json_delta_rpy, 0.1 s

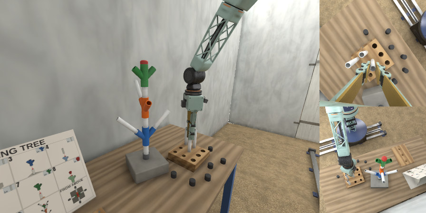R 889 -211 148, 0 0 -100, -70 71 0, 20. Camera 511 494 534, 63 -73 -27, -75 -66 1

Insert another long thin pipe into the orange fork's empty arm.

{"arm": {"position": {"x": -0.3, "y": 0.2, "z": 5.8}, "grip": 0.00}}
